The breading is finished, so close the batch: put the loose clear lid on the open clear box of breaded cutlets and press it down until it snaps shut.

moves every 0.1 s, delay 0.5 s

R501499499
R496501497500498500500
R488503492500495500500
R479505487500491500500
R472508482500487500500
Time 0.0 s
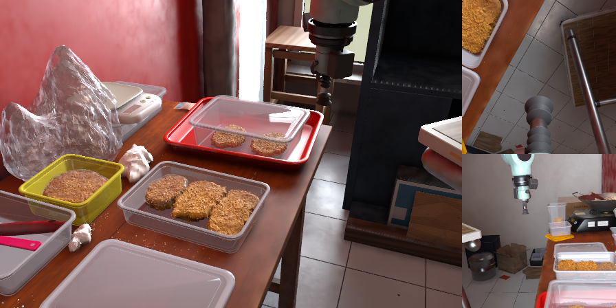C530 R533571413500600500591500541040e592448406

R466511479500484500500
R463512477500483501500
R462512476500483501500
R462513476500483500500
R461515476500482500500
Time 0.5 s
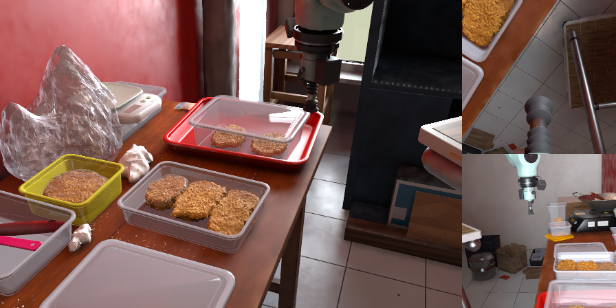C530 R524573407500600500585500553040e586453405

R461516476500482501500
R462517477500483501500
R462518477500483501500
R462521476499483501500
R463524476499483500500
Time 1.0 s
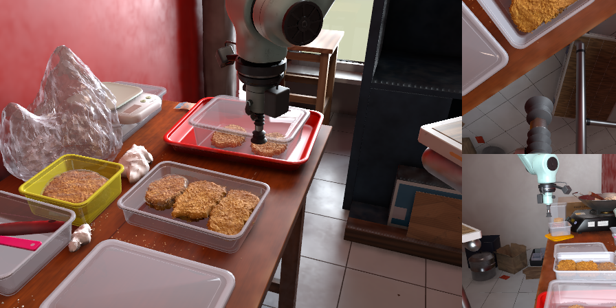C530 R505580396501600500566499575040e574464403

R465527478500484500500
R467530479500485501500
R472532483500488501500
R479532487500492501500
R486528491500495501500
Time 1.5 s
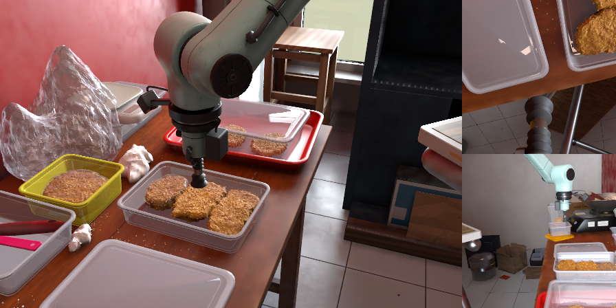C530 R481593382501600500534500594040e557492400

R492522494500497501500
R497515497
R499509499
R500503499
hold
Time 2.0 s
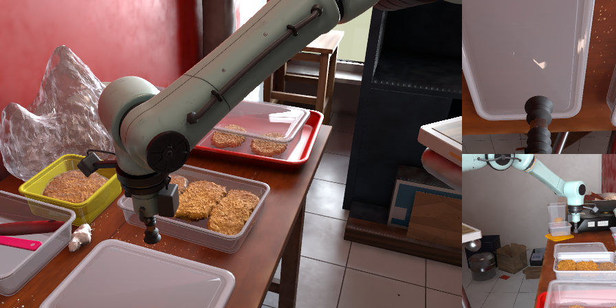C530 R467609374501600500515500599040e551517395

R501499500
hold
hold
hold
hold
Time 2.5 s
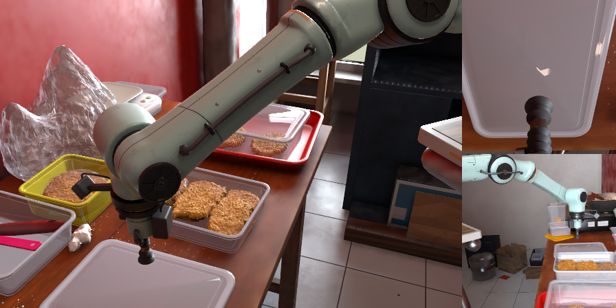C530 R465616372500600500514500599040e550529393

R502497500
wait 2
R501500499500499500460
R502506497
R503514495
R503522495
R502527496
R502524498
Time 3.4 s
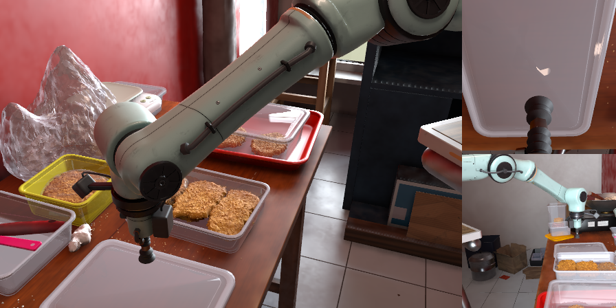C530 R465615373500600500514500599040e550528393

R502517499
R501510499
R501506500
R501502500
R501500500
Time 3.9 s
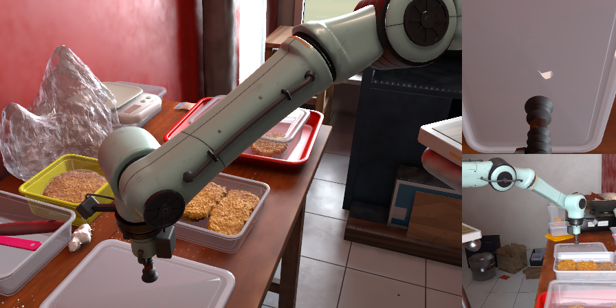C530 R466625371500600500513500599000e551537391

hold
hold
R501490500
R501479500
R500467500
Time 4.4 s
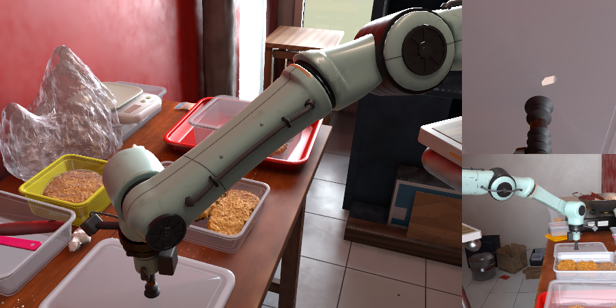C530 R466631371500600500513500599000e551545390

R501459502
R504453508
R507453515500501500500
R511462528
R514475539
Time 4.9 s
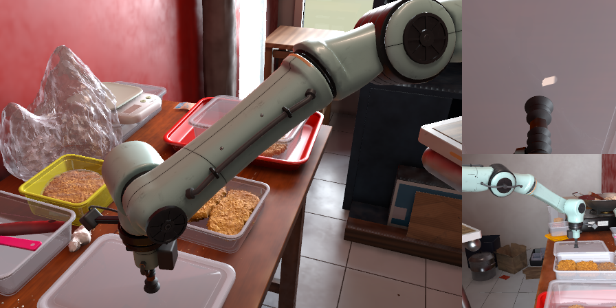C530 R467625371500600500513500599000e550535391

R516488546500501499500
R518496548
R518499548500501500500
R518499548
R518502549500501500500
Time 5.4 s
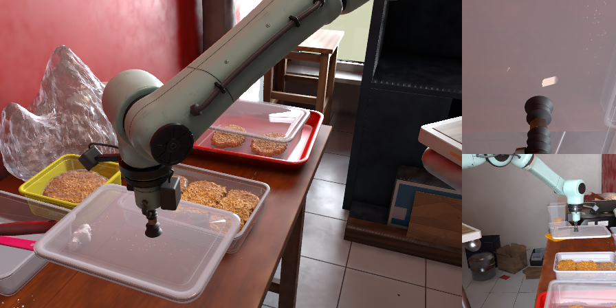C530 R470603381499600500514500599000e552507401

R517506546500501500500
R513514536500501500500
R509522524
R505522513
R502515504
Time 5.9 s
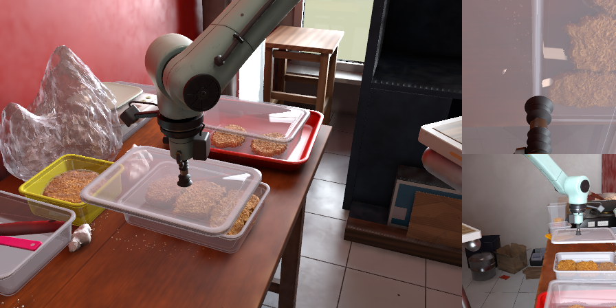C530 R478601405500600500515500599000e554496413

R500508500
hold
hold
R501498499
R501500499
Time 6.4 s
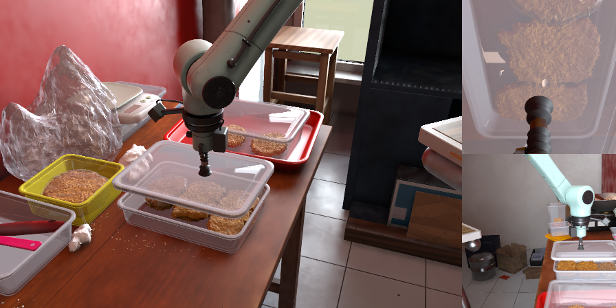C530 R485611422500600500517500599000e553497422

R500506500
R499512500
R499513500
R500511499
R501508499
R501506500
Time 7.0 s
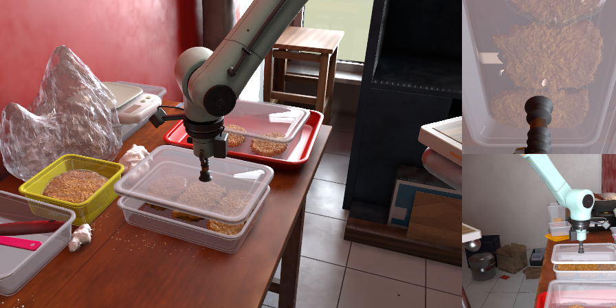C530 R485613422500600500517500599000e553499422

R501505500
R500505499
R500506499
R501509500
R502514500
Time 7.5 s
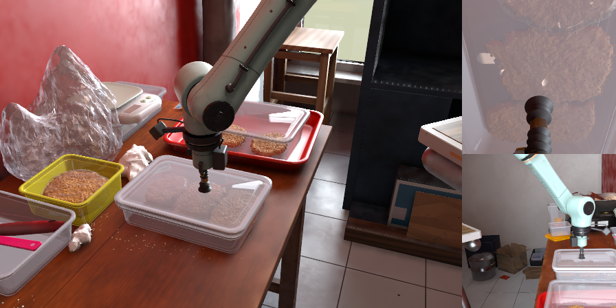C530 R484620422500600500517500599000e551504422

R502518499
R502519499
R503519499
R503521499e496515503
R503522499
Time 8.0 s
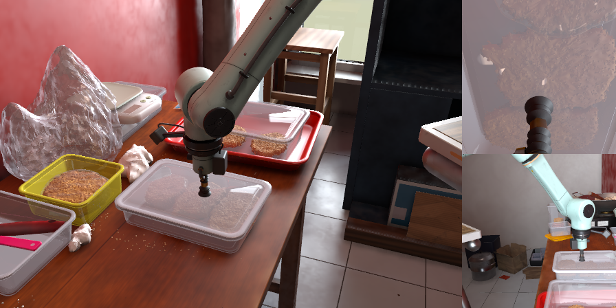C530 R484622422499600500517500599000e551506422

hold
R503521499
R503515499
R502508499
R502503499
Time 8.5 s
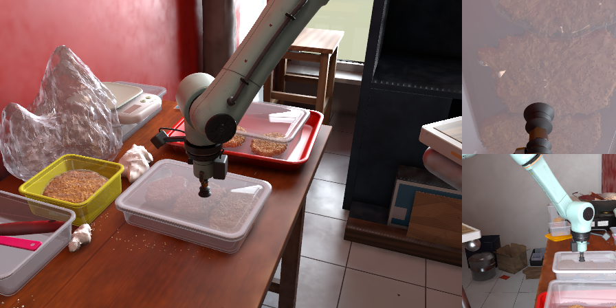C530 R484624422499600500517500599000e550507422

R501499499
R501497499
R501495499
hold
hold
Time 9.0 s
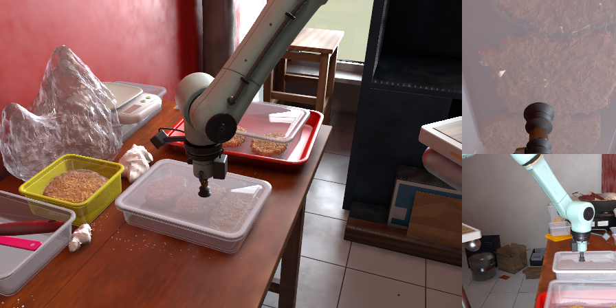C530 R484623422499600500517500599000e550506423

hold
R501497500500500500530
R501498500
hold
hold
R501500500
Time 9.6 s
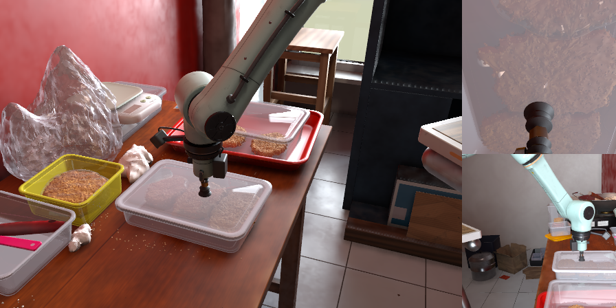C530 R484623422500600500517500599000e551506423

hold
R501499500
R501496500
R502486500
R502473500
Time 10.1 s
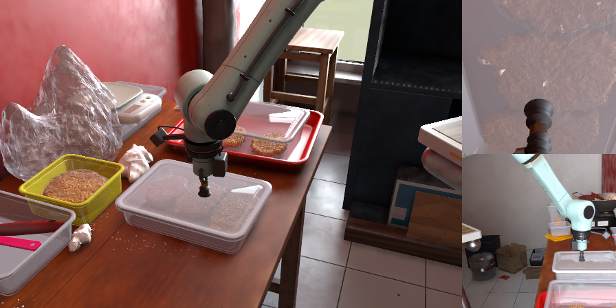C530 R484622422500600500517500599040e551505423

R504461500
R508454499
R512454499
R515459499
R515469499
R511480499
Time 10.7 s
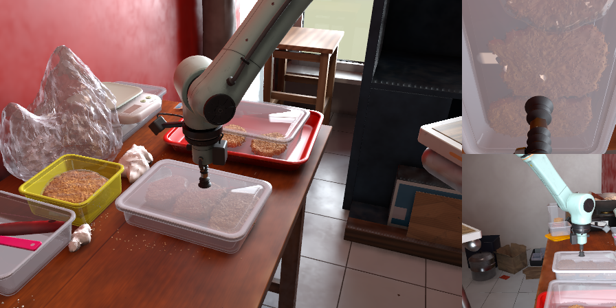C530 R485612422500600500517500599040e554497423

R507490499
hold
R501498500
hold
hold
